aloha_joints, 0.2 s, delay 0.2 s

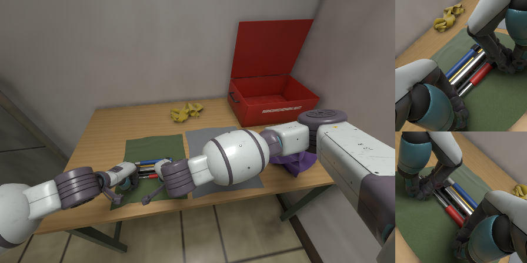R joints 92 34 -100 130 24 -81 86, 519 43 821, 0 0 -100, 96 29 0, 0, tips 21 54 153, 31 64 155, 6 60 154. L joints 76 66 -79 133 31 -58 55, 537 181 821, -1 0 -100, -92 39 1, 0, tips 19 -54 153, 28 -65 155, 6 -62 154. Torso joints 459. Base. Head -12 45. Camera 206 -17 1420, 69 -15 -71, -21 -98 0
[1.322, 1.153, -1.387, 2.321, 0.549, -1.015, 0.965, 0.00, 0.019, -0.054, 0.153, 0.028, -0.065, 0.155, 0.006, -0.062, 0.154, 1.614, 0.592, -1.738, 2.262, 0.424, -1.420, 1.503, 0.00, 0.021, 0.054, 0.153, 0.031, 0.064, 0.155, 0.006, 0.060, 0.154, 0.459, 0.000, 0.000, 0.000, -0.211, 0.786]

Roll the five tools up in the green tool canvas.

[1.320, 1.170, -1.382, 2.344, 0.534, -1.014, 0.974, 0.31, 0.022, -0.029, 0.153, 0.030, -0.087, 0.155, 0.005, -0.087, 0.154, 1.629, 0.598, -1.747, 2.290, 0.411, -1.433, 1.522, 0.34, 0.021, 0.027, 0.153, 0.030, 0.089, 0.154, 0.005, 0.089, 0.155, 0.459, 0.000, 0.000, 0.000, -0.212, 0.786]
